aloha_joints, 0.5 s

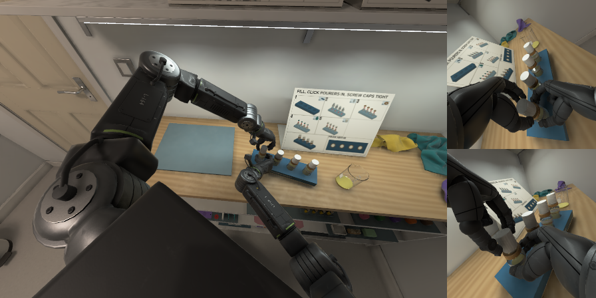R joints 30 -8 -71 68 -43 -73 160, 545 133 908, 73 51 -45, 57 -82 0, 29, tips 12 16 105, 19 58 105, 5 58 105, -8 36 47, -18 35 43. L joints 97 42 -126 97 79 -23 19, 548 140 960, -1 1 -100, -71 70 2, 33, tips 13 -17 104, 20 -63 105, 5 -62 105, -9 -34 51, -18 -34 47. Torso joints 816. Base. Head 36 52. Camera 115 45 1478, 50 36 -79, 59 -81 0
[1.701, 0.725, -2.199, 1.698, 1.383, -0.408, 0.326, 0.41, 0.013, -0.017, 0.104, 0.020, -0.063, 0.105, 0.005, -0.062, 0.105, -0.009, -0.034, 0.051, -0.018, -0.034, 0.047, 0.531, -0.133, -1.240, 1.193, -0.747, -1.267, 2.800, 0.36, 0.012, 0.016, 0.105, 0.019, 0.058, 0.105, 0.005, 0.058, 0.105, -0.008, 0.036, 0.047, -0.018, 0.035, 0.043, 0.816, 0.000, 0.000, 0.000, 0.626, 0.910]

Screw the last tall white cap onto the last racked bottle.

[1.511, 0.636, -1.941, 1.824, 0.723, -1.203, 1.722, 0.41, 0.013, -0.017, 0.104, 0.020, -0.062, 0.105, 0.005, -0.062, 0.105, -0.009, -0.034, 0.055, -0.017, -0.033, 0.050, 0.531, -0.135, -1.241, 1.186, -0.749, -1.263, 2.805, 0.17, 0.014, 0.048, 0.094, 0.018, 0.044, 0.100, 0.005, 0.044, 0.099, -0.009, 0.036, 0.047, -0.018, 0.035, 0.043, 0.817, 0.000, 0.000, 0.000, 0.626, 0.910]
